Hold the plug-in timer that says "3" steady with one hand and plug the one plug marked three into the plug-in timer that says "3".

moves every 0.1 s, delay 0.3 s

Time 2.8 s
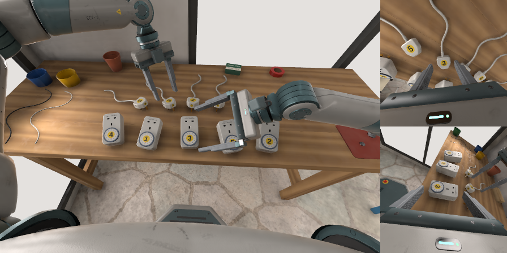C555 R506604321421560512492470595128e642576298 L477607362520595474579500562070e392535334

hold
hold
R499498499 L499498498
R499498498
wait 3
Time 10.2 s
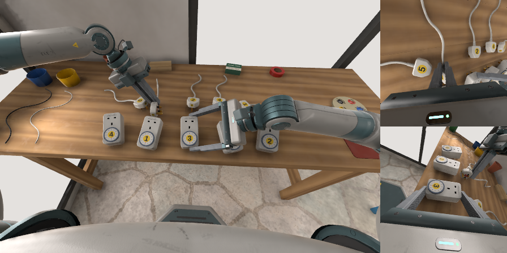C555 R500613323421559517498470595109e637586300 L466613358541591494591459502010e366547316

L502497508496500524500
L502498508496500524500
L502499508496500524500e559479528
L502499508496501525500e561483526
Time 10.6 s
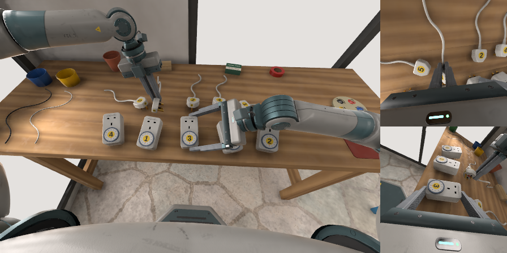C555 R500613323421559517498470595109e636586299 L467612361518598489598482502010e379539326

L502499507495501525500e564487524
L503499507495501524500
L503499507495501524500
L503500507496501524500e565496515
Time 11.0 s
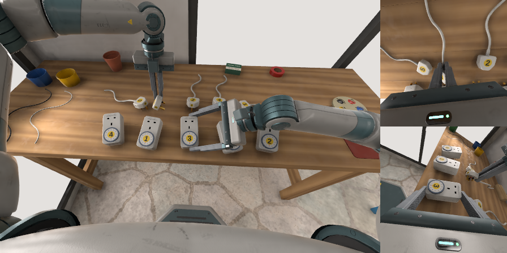C555 R500613323421559517498470595109e636586299 L468612363490598484599510502010e397532335

L502501507496501524500e568494512
L502501507496501524500e569497509
L502501507496501524500e569502506
L502501506496501524500e571505503
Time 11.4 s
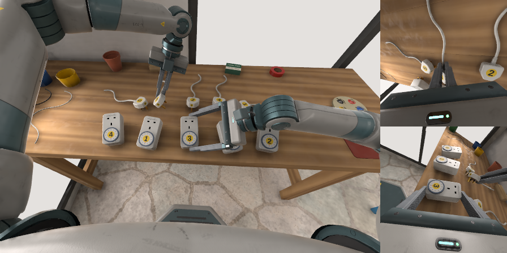C555 R500613323421559517498470595109e636586299 L469612366464591478593537500010e417530342

L502502506496501524500e570513501
L502504506496501522500e563520499
L502508505497501519500
L501509503498501513500
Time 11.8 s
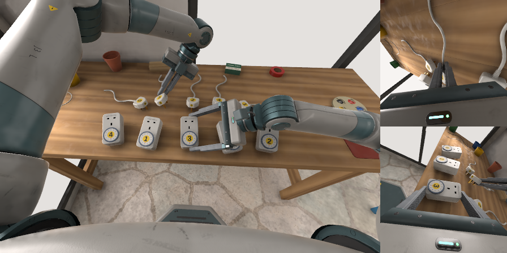C555 R500613323421559517498470595109e636586299 L469613368441576473580560496010e439530344

L500509501
L499507500
L499504499500500501500
hold
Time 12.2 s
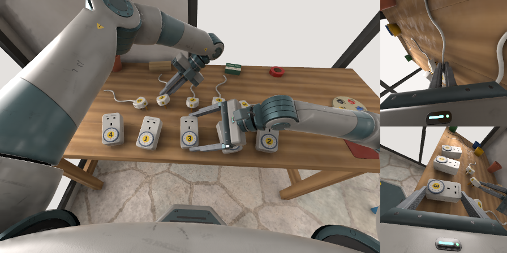C555 R500613323421559517498470595109e636586299 L470616370427562471566575493010e457536344

hold
hold
hold
L499499499500500500510
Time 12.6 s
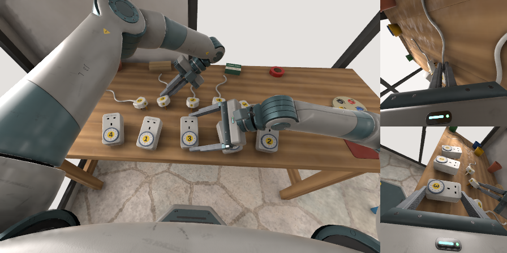C555 R500613323421559517498470595109e636586299 L470617370426560471564576493010e459539344

hold
hold
hold
L500498500
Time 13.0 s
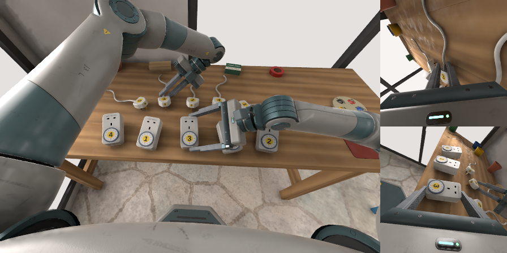C555 R500613323421559517498470595109e636586299 L470617370426560471564576493020e459539344

L503496501
L508491504501499496500
L513484506501497490500
L515476506502495484500
L514468505502493480500
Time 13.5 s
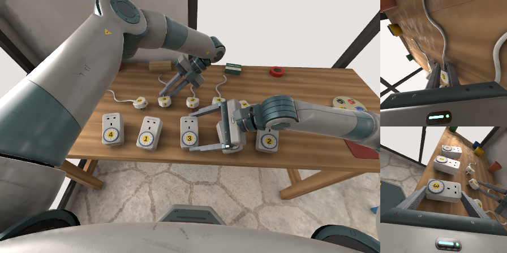C555 R500613323421559517498470595109e636586299 L471617371426560471564576493020e459539344

L510468503502494482500
L505478502502496488500
L502489500
L501497499500499498500
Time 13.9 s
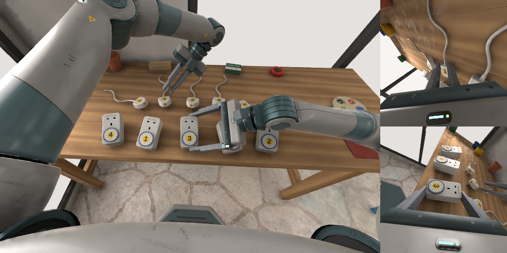C555 R500613323421559517498470595109e636586299 L476609373439572468577564498020e455533344

L500499499
L499499499
L498499498500499499540
L496500496501498495540
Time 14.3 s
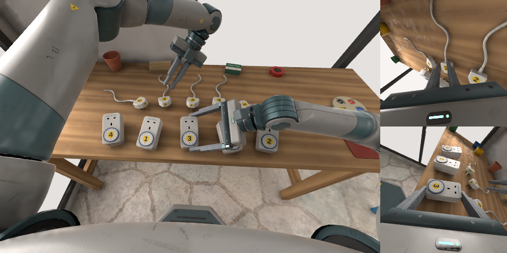C555 R500613323421559517498470595109e636586299 L477605374445577468581558501020e450528343

L494501493501496489540
L492501490502495484517
L491502488502493481500e447491498
L492502487502493479500
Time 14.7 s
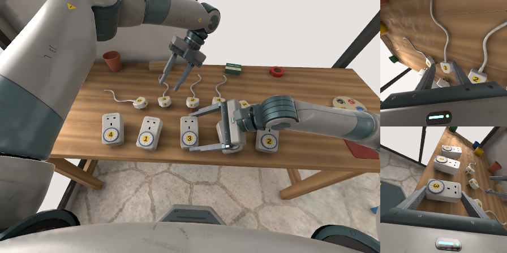C555 R500613323421559517498470595109e636586299 L476605373448579467583556502061e449528343

L492503486502493479500
L493504487502493478500
L494506487502492478500
L496508487501492478500
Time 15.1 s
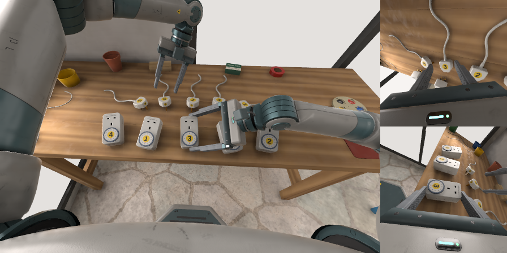C555 R500613323421559517498470595109e636586299 L474606370468588466592537509070e432525343

L498510488501493479500
L500514489501494483500
L502517490501496488500e474515494
L502517492
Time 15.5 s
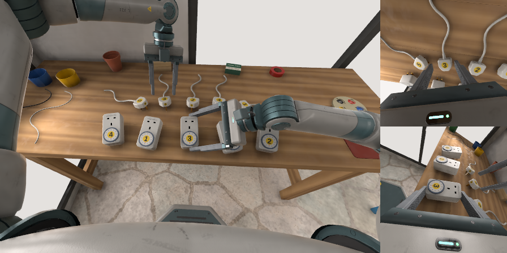C555 R500613323421559517498470595109e636586299 L473609366493594467597514518070e412526340

L502515493500499497500
L501510495
hold
hold
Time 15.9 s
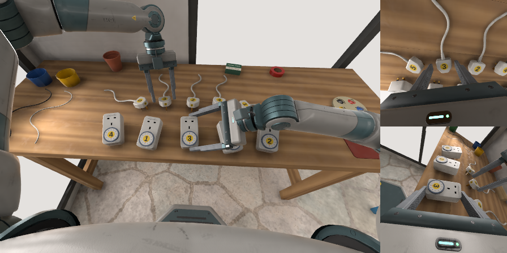C555 R500613323421559517498470595109e636586299 L473614363507594468598501522070e401530337

hold
hold
L500499499500500500460
L499499499500500500460
L499499499500500500460
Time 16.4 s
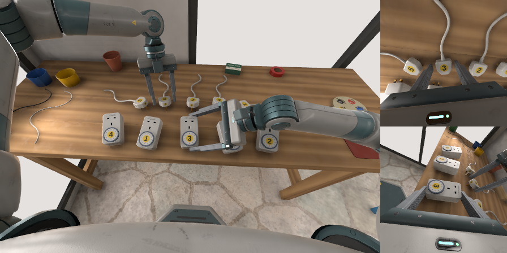C555 R500613323421559517498470595109e636586299 L473616362507594468597500522070e400532337

L499500499500500500490
L500493499501500500490
L500481500501500500490
L502463498505502500500
L504448494510504501500e497464490
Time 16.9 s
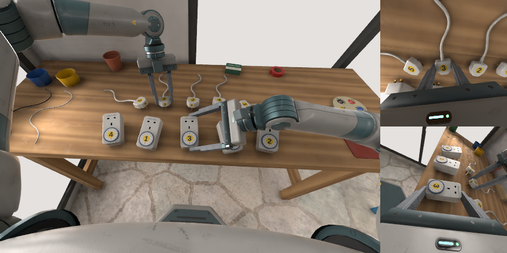C555 R500613323421559517498470595109e636586299 L473616362507594468597500522049e400532337

L511445484515505502500e498455487
L520452470517506503500e502453486
L529466458518507503500e509458489
L534480450518507502500e517462492
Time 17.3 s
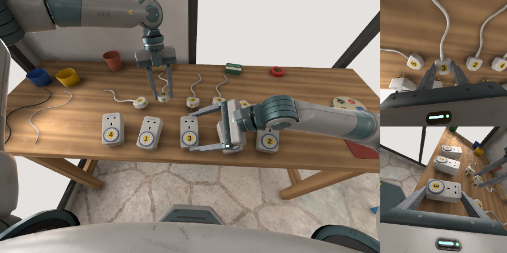C555 R500613323421559517498470595109e636586299 L474607362507596472598499521049e399526335

L537491446519507502500
L537498444518507502500
L535503446517507502500
L530506453514506501500
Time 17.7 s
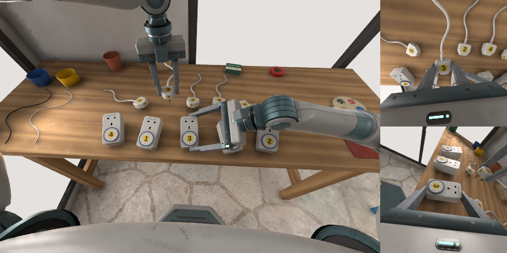C555 R500613323421559517498470595109e636586299 L482594351502600492599499513049e401511331

L523508464511504500500e540482500
L516509475508503500500e533489501
L510509484506502500500
hold
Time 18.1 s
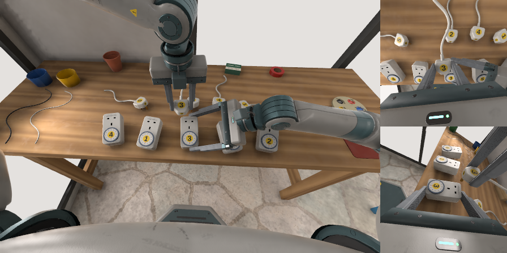C555 R500613323421559517498470595109e636586300 L494595334499599513600500506049e414501331

hold
hold
hold
L500503499
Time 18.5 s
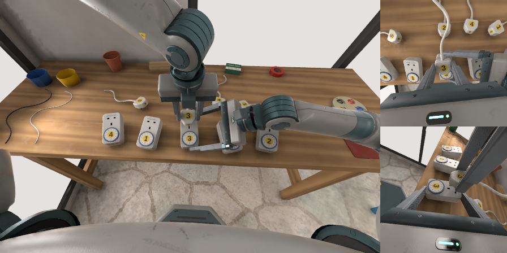C555 R500613323421559517498470595109e636586300 L498598327499598521600500503049e423497331

L500506500
L500508500
L500507501
L500507501
